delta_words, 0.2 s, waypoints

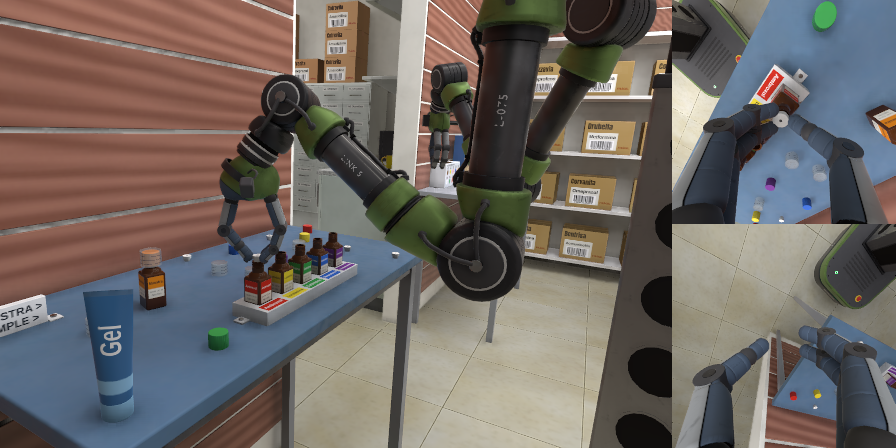R 290 92 1283, 0 100 -7, 4 -7 -100, 33, tips 0 -25 146, 12 24 146, -12 24 146. L -120 201 681, 7 100 1, -100 7 -4, 9, tips 0 13 144, 12 -14 146, -12 -13 146. Base. Camera 1091, 1 22 98, 100 -4 0

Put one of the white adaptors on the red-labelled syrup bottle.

R right 0 open 1t500500500i500500500m500500500 L down 1 tipaway 0 open 6t500503500i500496500m500496500 B500500500
